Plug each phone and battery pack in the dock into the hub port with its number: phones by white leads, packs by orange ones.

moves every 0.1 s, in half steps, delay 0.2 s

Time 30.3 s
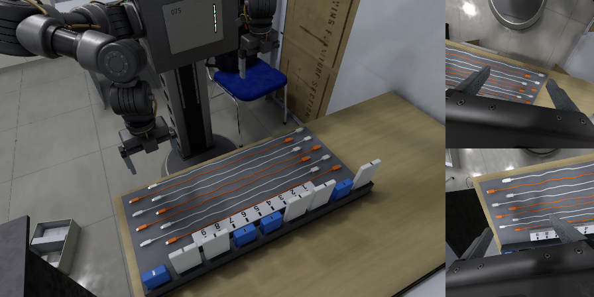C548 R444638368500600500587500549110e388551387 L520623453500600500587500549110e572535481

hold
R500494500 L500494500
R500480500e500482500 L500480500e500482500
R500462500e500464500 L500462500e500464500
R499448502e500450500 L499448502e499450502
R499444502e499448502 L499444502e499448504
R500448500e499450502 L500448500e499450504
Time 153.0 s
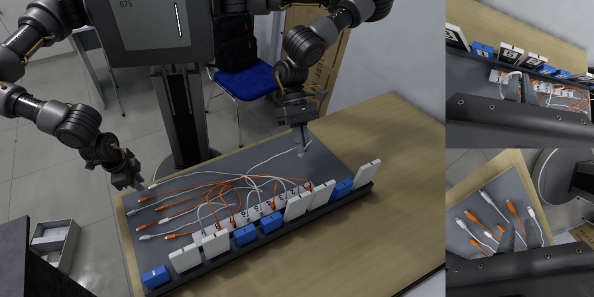C548 R424672373518598512481491598020e356578377 L549639376517572433411482458007e590562442

R493524497489496516500 L621502509498500480500
R493526497489496516500 L617504496496498478500
R494530499489498516500 L613508484497498480500
R496532501 L590510472498500486500
R498530500497500505500 L561508465
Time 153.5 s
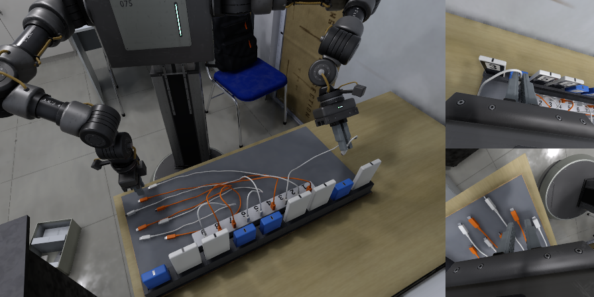C548 R422678373503600502478498598020e366579375 L579640378530567432410496457007e598572472

R498518498e510508500 L528506473
R498508498 L508502486500500498500
hold
L498498500
hold
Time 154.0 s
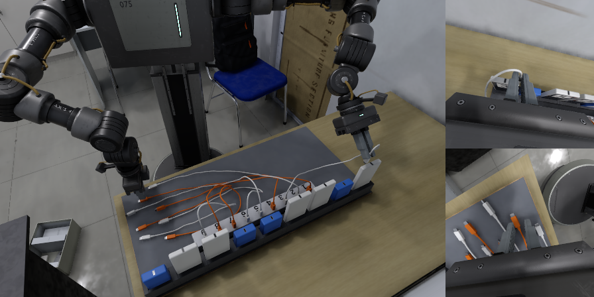C548 R422684372500600500478500598020e370582375 L590641372533565431410500457007e598573473

R500500500
hold
hold
hold
hold
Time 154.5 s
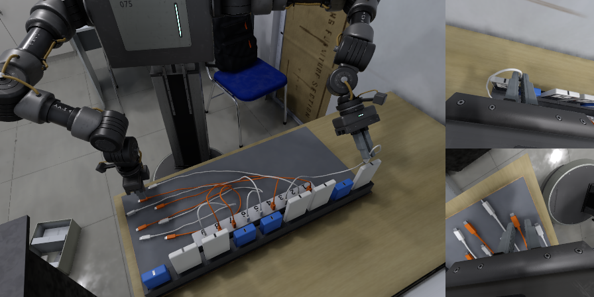C548 R422683373500600500478500598020e370582375 L590641372533565431410500457007e598573473

hold
hold
hold
hold
hold
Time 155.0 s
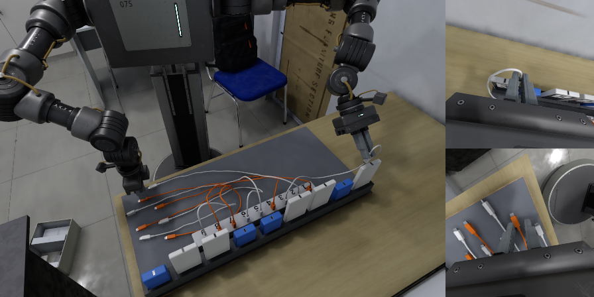C548 R422683373500600500478500598020e370582375 L590641372533565431410500457007e598573473

hold
hold
R495502495500490500500 L517502507
R490506488500482500500 L533506512
R485508482500476500500 L537510514
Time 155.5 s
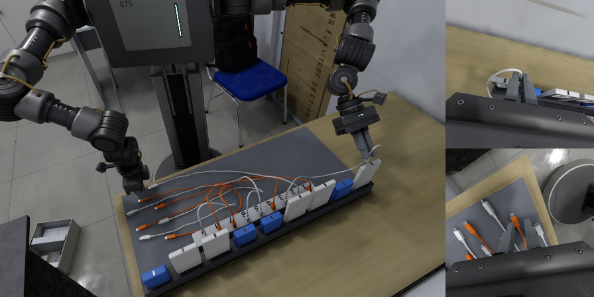C548 R422683373500600500478500597020e370582375 L590641372532565431410500457007e598573473

R485510482500474500500 L528512509
R487516486500482500500 L517514505
R495522495500492500500 L506512501
R500522500 L500510500
R500514502500500500480 L498510500
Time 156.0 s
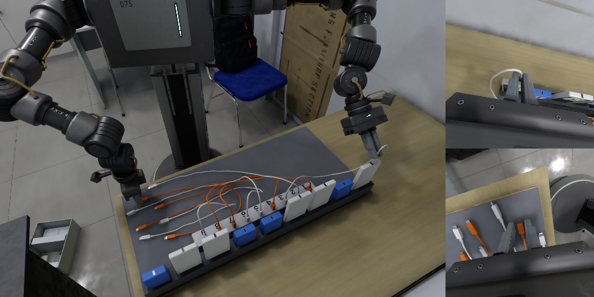C548 R419686369500600500461500592020e369582375 L597644374533565431410500457007e598574477

R500506500 L500514500
L500520500
L500530500
L500538500
hold
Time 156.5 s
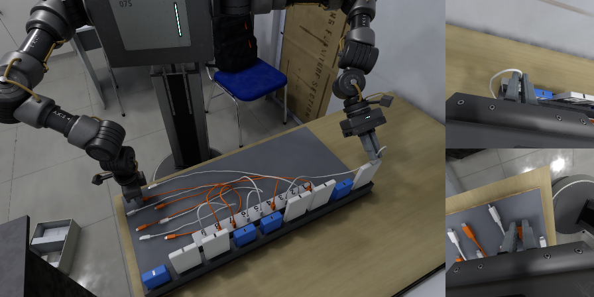C548 R419689369500600500461500592011e369585376 L597645374533564430410500457007e598574477

L502530502
L502530500
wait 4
R505502495
R507502493
hold
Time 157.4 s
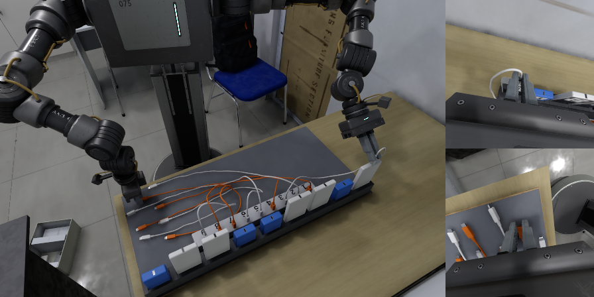C548 R419689369500600500461500592011e369585376 L597647374534563430410500457007e598574476

hold
hold
L502516500
L500504500507502503512
L502500500
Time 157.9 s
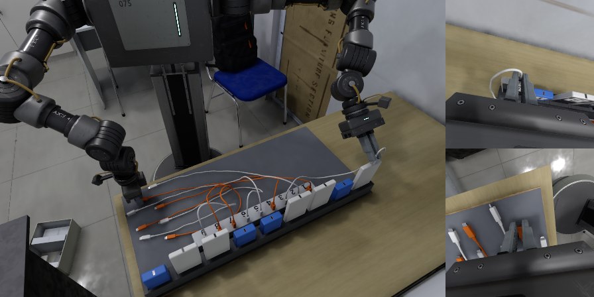C548 R419689369500600500461500592011e370585376 L597647374534563430410500457007e598574476

hold
hold
R500502500 L497496505
L491484518
L481470530
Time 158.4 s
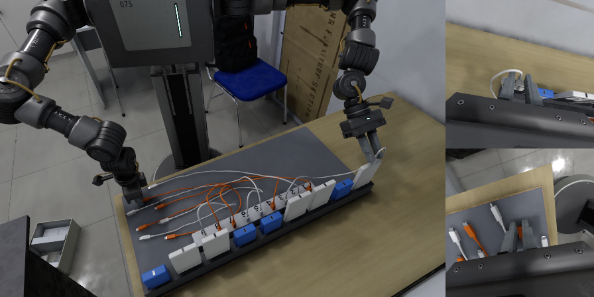C548 R419689369500600500461500592011e370585376 L597647374533565431410500457019e598574477

L450452527501500508500
L422444516503502516500
L402452497503502520500
L391466483504502522500
L386478474503500520500
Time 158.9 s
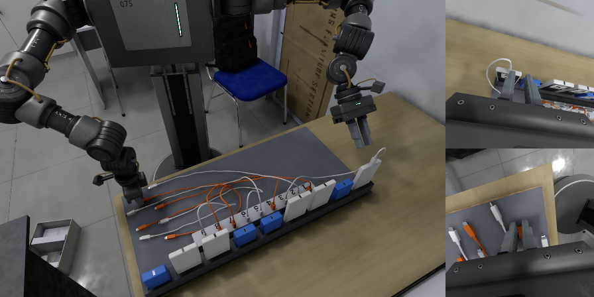C548 R420689369500600500461500592011e370585376 L586637379528568432409495458019e598574481

L383484472503500518500e489468392
L384490474503502516500e484462387
L382494478503502516500
L381498482502502514500
L381502484502500514500
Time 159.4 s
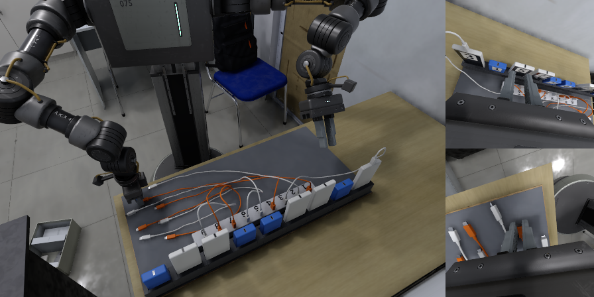C548 R420689369500600500461500592011e370585376 L558632374516573433411482459019e596567460

L382506486502500514500e438460367
L380508489502500514500
L381508493502502512500
L380512497502502512500e385448368
L382516499502500512500e368446373
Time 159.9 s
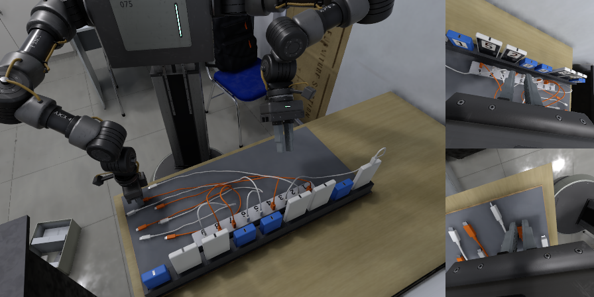C548 R420689369500600500461500592011e370585376 L529633371507575434413472459019e583558429

L383516502502500512500e352450384
L383518504502500512500e342458400
L384520508502500512500e335466416
L384522510502500512500e333480430
L384524512502502512500e340498447
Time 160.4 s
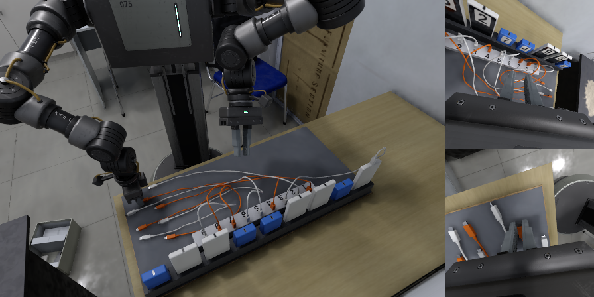C548 R420689369500600500461500592011e370585376 L500637372499576435416465459019e550547399

L385526514502502512500
L385530516502502512500e345506475
L387532518502500514500e346502491
R498498500 L390532520502500514500
R500478502503502495500 L388534524502502514500
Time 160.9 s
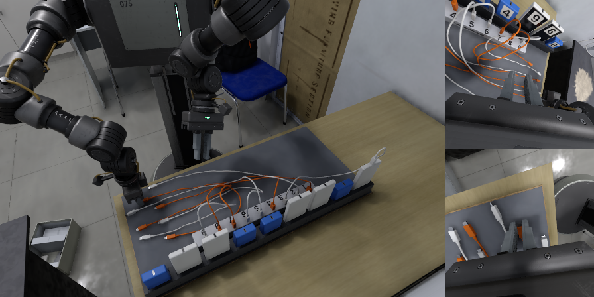C548 R420689369500600500461500592011e370585376 L472643375491577436419457459019e509545387

R503454506508504490500 L390538523502502514500
R508446509515508483500 L392542523501502516500e421560502
R508452513522512476500e438482505 L396544522501502518500
R511462514527514471500e434494508 L411546516503502520500
R511464514529514468500 L432546506504502522500e514574485
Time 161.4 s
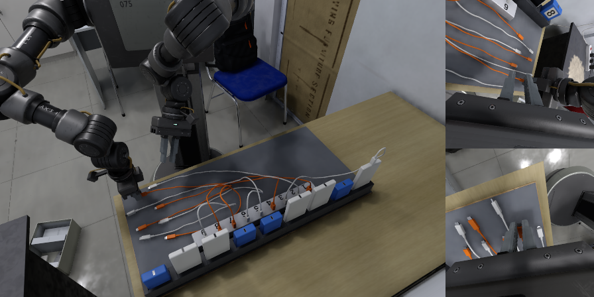C548 R420681370508599507464497593011e364581376 L445653381481576438425448459019e481553388

R513470518527514469500 L464532500e530560487
R515472518527514469500
R516478522527514469500
R514480520527514469500
R514482520527514469500
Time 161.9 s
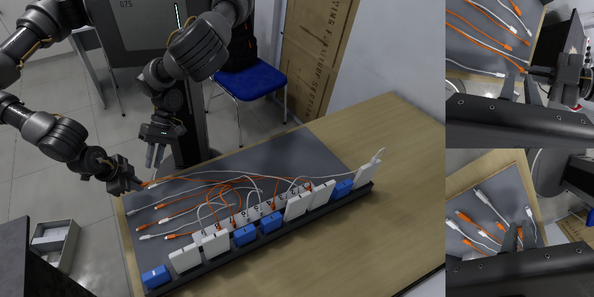C548 R423673374535590526473483595011e349582378 L434660382472575440431441459019e480567386

R515484518527514469500
R517488515527514469500
R517492513525514471500
R515494514520512476500 L498504498e510514498
R512496510515508481500 L497510492e521526494
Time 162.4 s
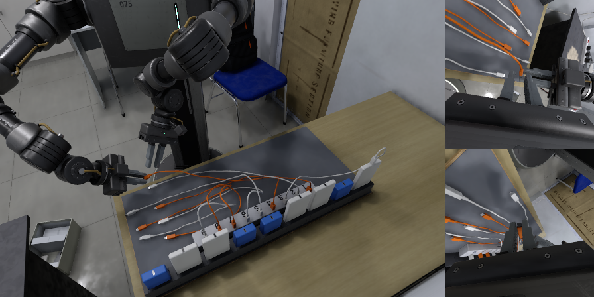C548 R427669378560570538478468592011e338591384 L434660382472575440431441459019e481567386

L494516487500500502500e529530493
L495520483e535536494
L493518485e534540498
L496514491e528536497
L497506494e516520499
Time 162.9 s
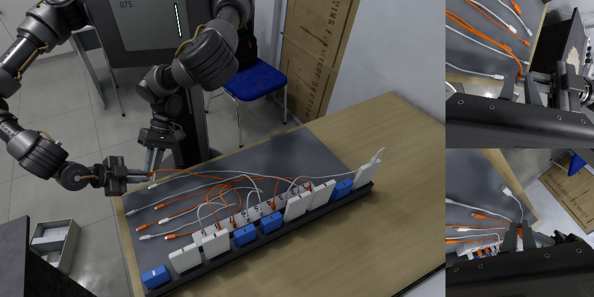C548 R429669380569560541479463590011e335598387 L432664380472575440431441459019e486572385

Le508508499
hold
hold
hold
hold
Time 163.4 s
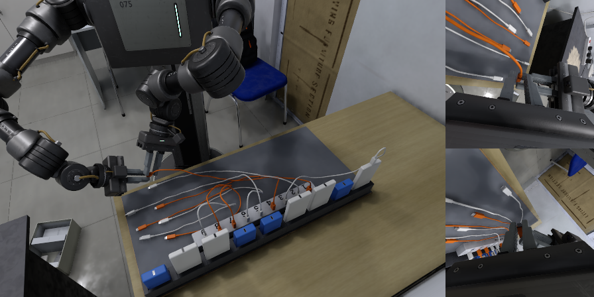C548 R429668380569560541478463590011e335598387 L432665379472575440431441459019e490577384

hold
R499498504
hold
hold
R498500500
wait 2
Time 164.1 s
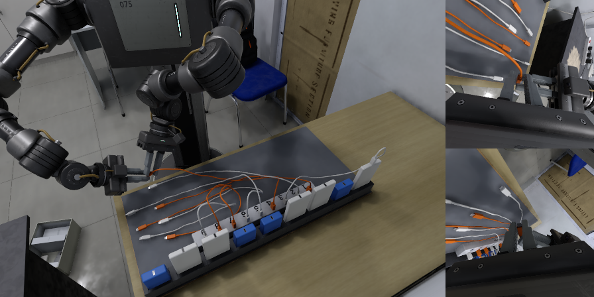C548 R429668380569560541478463590011e334598387 L432665379472575440431441459019e490577384

L500500500500500500481
hold
hold
hold
R502500500500500500510
R500500502500500500509
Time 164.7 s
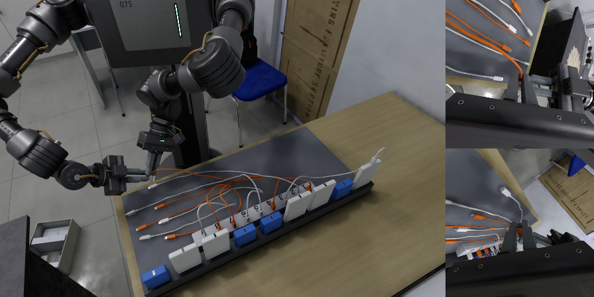C548 R428668380569560541479463590011e334598387 L432665378472575440431440459007e490577384

hold
hold
hold
R491492494
R477480486500500500497
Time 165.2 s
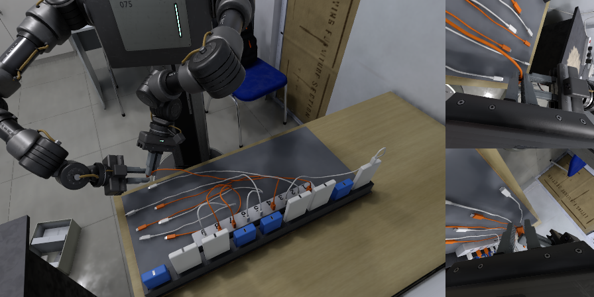C548 R428668380569560541478463590020e334598387 L432665379472575440431441459007e490577384

R472474481496498503500 L510488486499500496500
R477480484492494510500 L526470463499500492500
R484488489486492515500 L547454443498498486500
R488492488484490515500 L568446437497498484500
R487494486484490515500 L585444440497498482500
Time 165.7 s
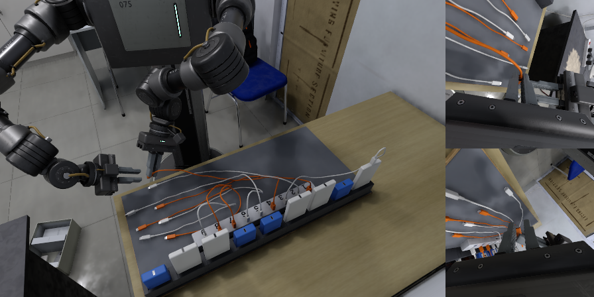C548 R423664377566564540478465591017e332593387 L434661374474575439429443459007e492574384

R487498484486490515500 L595450449497498482500
R487500484487490517500 L602456458497498480500e575444509
R487502482485490517500 L608460467497498482500e580446514
R487504482484490515500 L612466476499498482500
R488506480484490515500 L615470484499498484500
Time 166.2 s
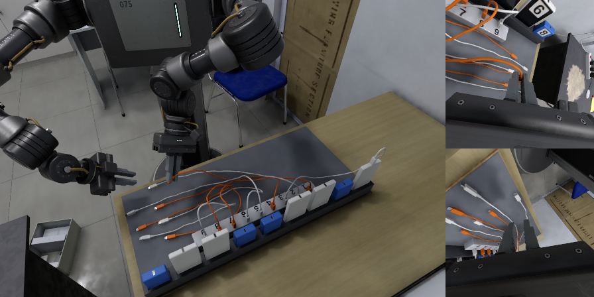C548 R420664373553576537474473593017e336585383 L456649361487576437422453459007e510560384

R488506480484492515500 L618474487497498484500
R488508480484492515500e526470485 L619478493497498484500
R488510480484490515500e528474487 L619484497497498484500
R490512477487490517500 L618486501497498484500
R490514477487490517500 L619490505497500484500e596492550
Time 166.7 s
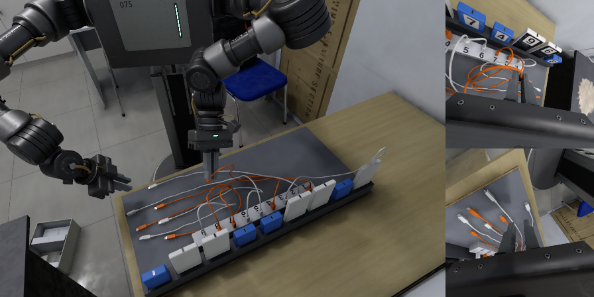C548 R417665368540587530470482594017e341579381 L485642357498576435417463459007e532552390

R490516479484490515500 L619492505499500484500
R491516481484490515500 L619494507499498484500e608516568
R491516481484490515500 L618496512497498484500e611538576
R493518481484492515500 L618500514497498484500e604536583
R491520481484492515500 L620502515497498484500e595530589
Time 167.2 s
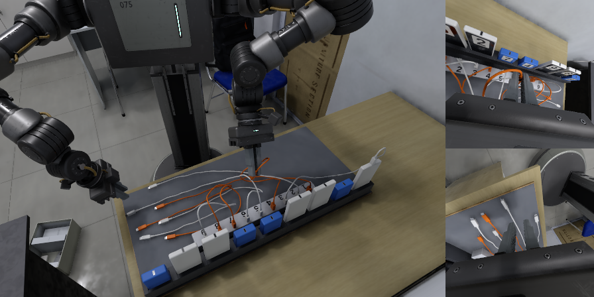C548 R414669363526594522463489592017e348575378 L514640358509575434413474459007e557552403

R493520483484490515500 L620504513497498482500e586526596
R491522483485490517500 L619510516497498482500
R493522485485490517500 L617516518497498480500
R496524487484490515500 L615520518497498480500
R496524489486490515500 L613528517496500478500
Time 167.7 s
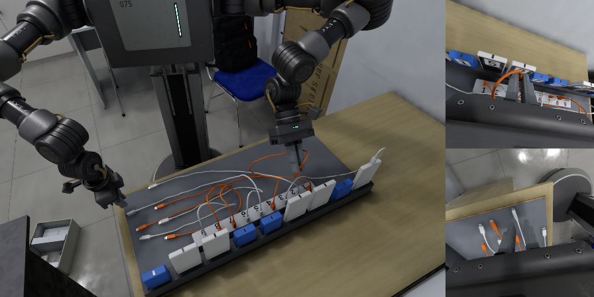C548 R412674359512599511457495590017e356574376 L544642361520571433410486458007e581560425

R496526491486492515500 L610538513496500476500
R495528493490494510500 L591544508497500480500
R497532494493496505500 L563546501
R497524496 L530532497
R498514498 L508516497500500500500
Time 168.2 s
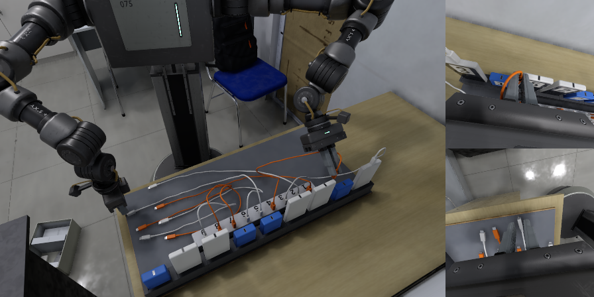C548 R412681356500600500451500587017e364576375 L570650364532565431410500457007e593571448

hold
hold
hold
R500510500502500500500 L515502503
R500520500 L532506507
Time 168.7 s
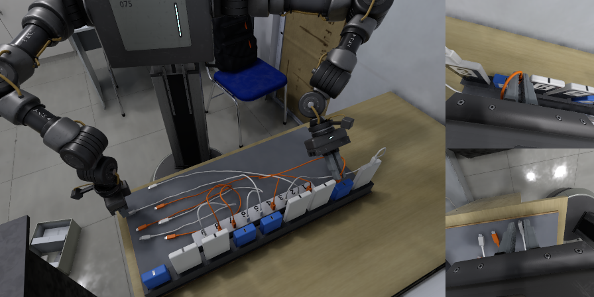C548 R411683356500600500451500587017e365578375 L572654364533565431410500457007e593574450

R500526500 L536510510
R500520500500500502500 L528512507
R500516500 L515512505
R500510500500500500483 L504510501
L500510500
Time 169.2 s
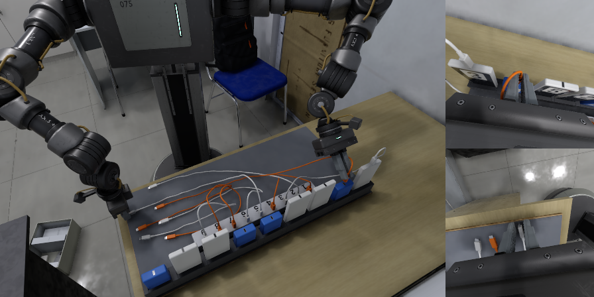C548 R411688356499600501451499587017e366581375 L578656365533565431410500457007e595575455

L498510498
L498512500
L498518500
L500526500
L500532500
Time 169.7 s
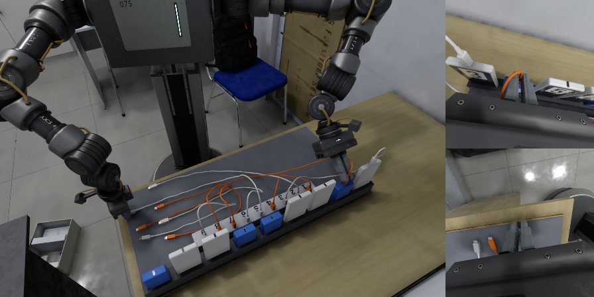C548 R411688356500600501451499587007e367582376 L579658365533564431410500457007e595576454

L500532500
hold
hold
hold
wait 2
R503502493
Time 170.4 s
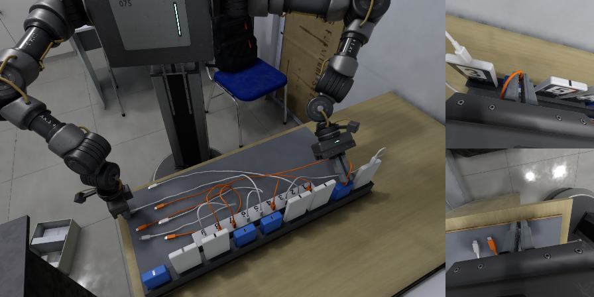C548 R411688356500600501451499587007e367583376 L578659365534563430410500456007e594577454

R505502493
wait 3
L500514500
L500502500505502503512
L500500500
hold
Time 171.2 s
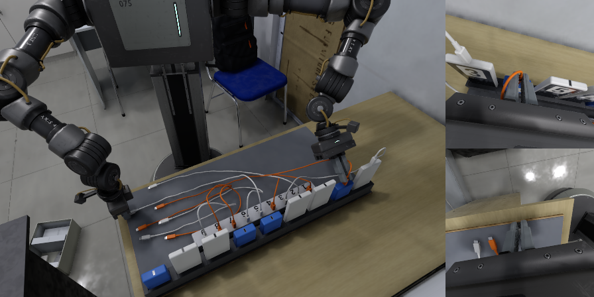C548 R411689356500600501451499587007e367583376 L578659365534563430410500457007e594577454

L498498500502500500500
R500500500 L497496505
L491484518
L483470531500502502500
L464464539497510507500
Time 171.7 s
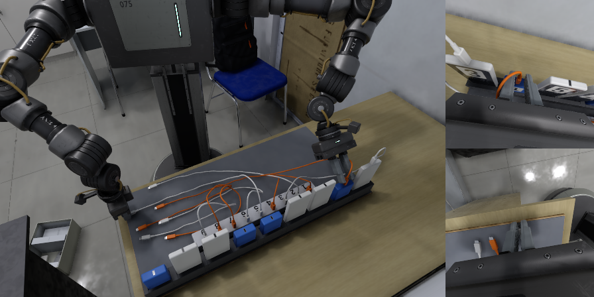C548 R411689355500600501451499587007e367583376 L578659365533565431410501457019e594576454

R498500502 L442466537494520511500
L420474530492528514500
L404480521491534516500
L391488513491534518500
L378492511491534518500
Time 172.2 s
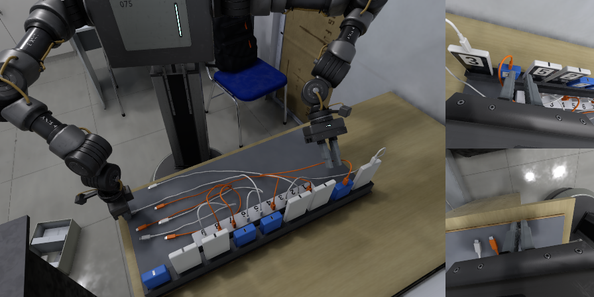C548 R412689356500600501451499587007e367583376 L568652374521564426406494468019e597576466

L372494508493532517500
L373496508493530516500
L375500504493528516500
L375502504493528516500
L374502502493526516500
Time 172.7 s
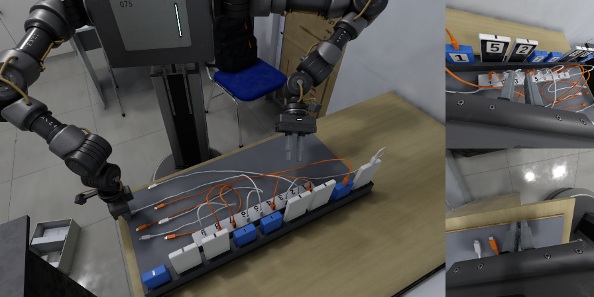C548 R412689356500600501451499587007e367583376 L538649377491560421402479495019e596579463

L376502502492524514500
L374504500494524513500
L376504500494524511500
L374504498494526513500e456552424
L376504498494526513500e448552424
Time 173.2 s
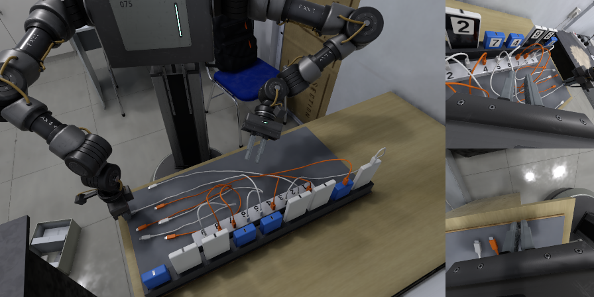C548 R412689356500600501451499587007e367583376 L508650378467553422407468518019e591589447

L378506497492524514500e444550425
L376506498492524514500
L376508498492526514500
R500496500 L377508495494526513500
R500472502504502499500e495476497 L379510495494528513500e430534437
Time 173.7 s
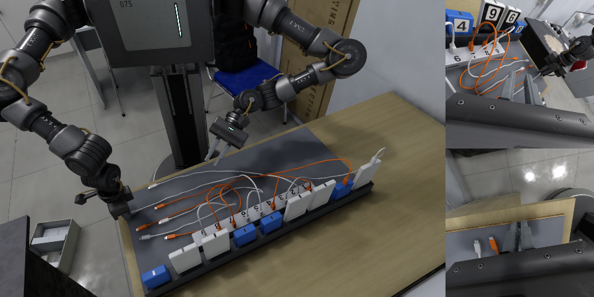C548 R412689355500600501451499587007e367582376 L477651377446544429417459538019e577602429

R501448506507502495500e485460497 L379508493493530516500e426528438
R502442512516506489500 L379510493491532516500e425526442
R503452516523510482500 L385512494491532518500e426524450
R503460518528512477500 L395512492491534518500
R503462518530512476500 L413512491493534517500
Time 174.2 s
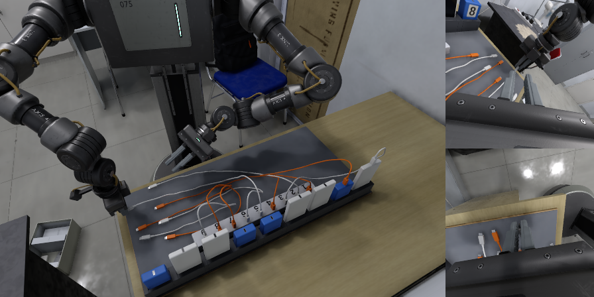C548 R412681357503600505452497588007e364577375 L447654376425532442434453559019e560611414

R505464519532510476500 L438510493493532516500
R508466523530510476500 L462510494494526513500
R508470525530512476500 L483506497495516509500
R507474525530512476500
R506476525530512476500
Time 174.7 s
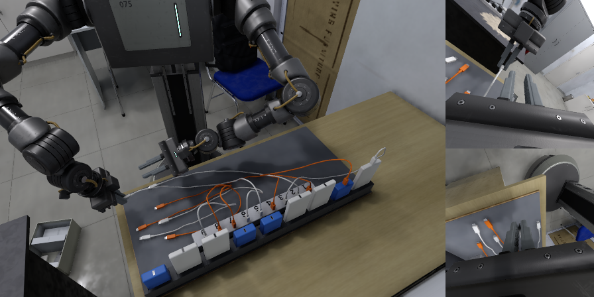C548 R413672361524593528459483590007e354576377 L427656374409517463460450577019e546615406

R508478525530512476500
R510482525530512476500
R508484523530512476500
R508486523530512476500
R508488521530510476500
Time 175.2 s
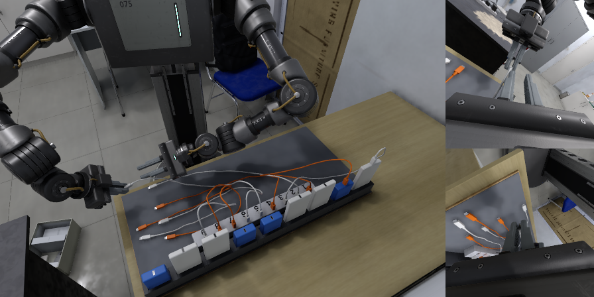C548 R415666367545576546463468587007e347582379 L426657374407515466463450578019e545616406

R509490519530510476500
R511492514529510479500 L500500500
R510494512523510482500 L495500497
R510498510516508487500 L487502496
R505498507509504492500 L479502494
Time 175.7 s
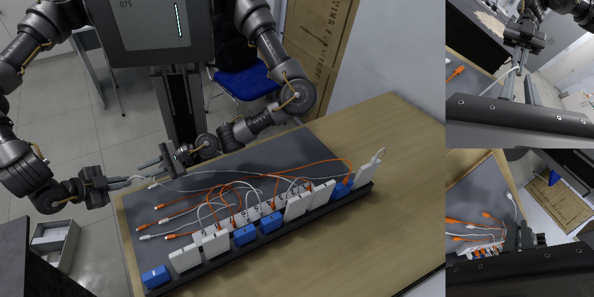C548 R417663372563552558464454581007e344591381 L426657374407515465463450578019e545616406

L474504492
L478502490
L483502493
hold
hold
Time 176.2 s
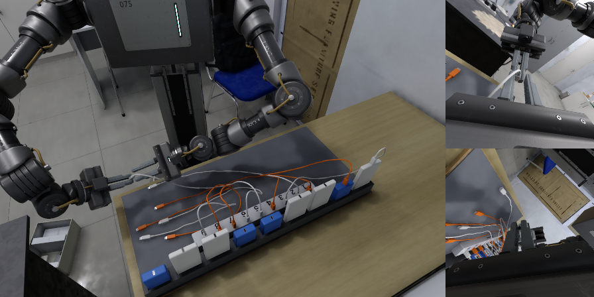C548 R419663373568543559463450579007e344595382 L422657372407515466463450578019e541617404

R500500500 L500500500
hold
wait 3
R499498504
hold
hold
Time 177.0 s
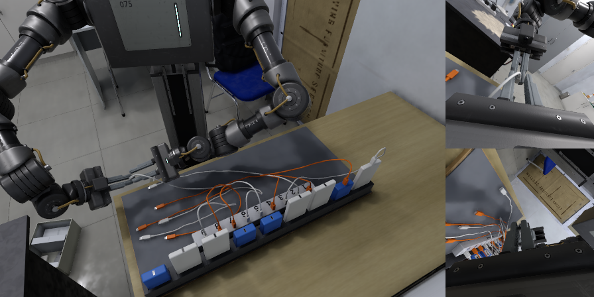C548 R419663373568544559463450579007e344595382 L420658372407515465463450578019e540617404

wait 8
L500500500500500500481
hold
hold
hold
hold
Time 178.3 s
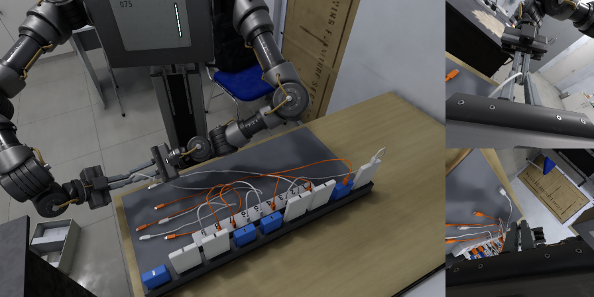C548 R418662374568544559463450579007e343595383 L420658372407515465463450578012e540617404

hold
R500500502500500500510
hold
hold
R500500500
R493496493
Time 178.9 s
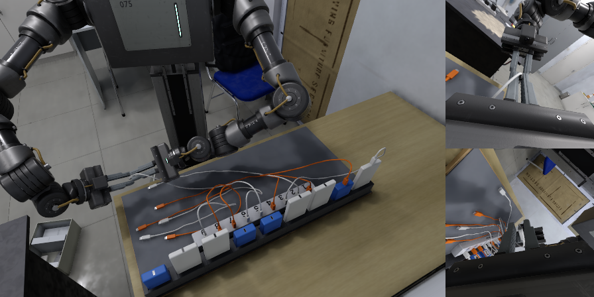C548 R419663374568544559463450579017e343595383 L420658372407515465463450578007e540617404

R480486481
R473482474496500503503 L508494490502496498500
R476484480490496510500 L525480467505486493500
R486492488482494515500 L545466445506476487500e530452489
R493494495478492516500 L566460439507470483500e541440491
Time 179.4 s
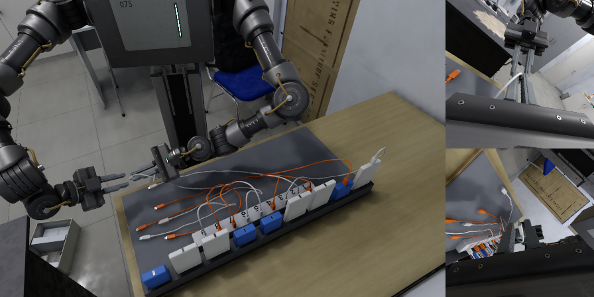C548 R415660370567545559464451579020e343592382 L421657370408516464461450577007e540617404

R496500499478492516500 L584460445509466480500e550438497
R498502500479492518500 L598462456509464482500e558440508
R501504504479492518500 L608466467509464482500
R503506506477494518500 L616468479509464482500
R506510509478494516500 L622472489509464480500
